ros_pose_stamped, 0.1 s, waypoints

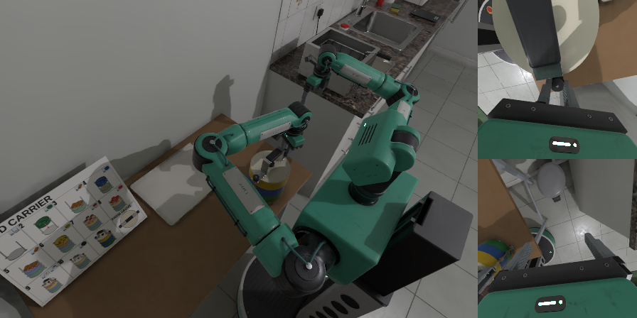R 447 -501 250, 0 0 -100, -16 -99 0, 110. L 372 -200 177, 1 0 -100, 92 -40 1, 23. Base. Camera 93 538 1034, 36 -52 -78, -76 -65 8
right_pose: {position: {x: 0.4469, y: -0.5006, z: 0.2501}, orientation: {x: -0.997, y: 0.079, z: -0.001, w: 0.002}}
right_gripper: {position: 0.1097}
left_pose: {position: {x: 0.3722, y: -0.2001, z: 0.1768}, orientation: {x: 0.837, y: 0.548, z: 0.004, w: 0.003}}
left_gripper: {position: 0.0231}
base: {forward: 0.0000, left: 0.0000, turn_left: 0.000}

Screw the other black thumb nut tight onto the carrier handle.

right_pose: {position: {x: 0.4464, y: -0.5000, z: 0.2497}, orientation: {x: -0.997, y: 0.079, z: -0.001, w: 0.002}}
left_pose: {position: {x: 0.3725, y: -0.2004, z: 0.1762}, orientation: {x: 0.947, y: 0.321, z: 0.006, w: 0.005}}
left_gripper: {position: 0.0000}
base: {forward: 0.0007, left: -0.0008, turn_left: 0.000}
